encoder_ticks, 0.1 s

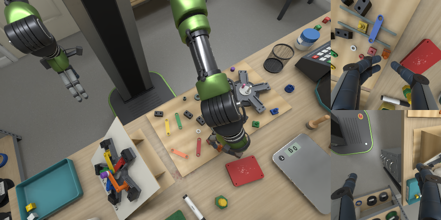R joints 0 -43 129 0 -109 0, 191 -221 164, 29 0 -96, 96 0 29, 126, tips 0 -75 146, 12 74 147, -12 74 147. L joints -15 26 46 -30 -44 -129, 632 111 71, -5 -1 -100, 94 34 -5, 21, tips 0 19 146, 12 -19 146, -12 -18 146. Torso joints 769. Base. Camera 685 -86 697, -40 15 -90, 50 86 -8
2051,1562,3513,2048,810,2045,126,0,-75,146,12,74,147,-12,74,147,1880,2345,2569,1709,1545,584,21,0,19,146,12,-19,146,-12,-18,146,769,0,0,2048

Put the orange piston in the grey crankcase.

2051,1562,3513,2048,810,2045,126,0,-75,146,12,74,147,-12,74,147,1880,2357,2517,1688,1584,612,21,0,19,146,12,-19,146,-12,-19,146,769,0,0,2048
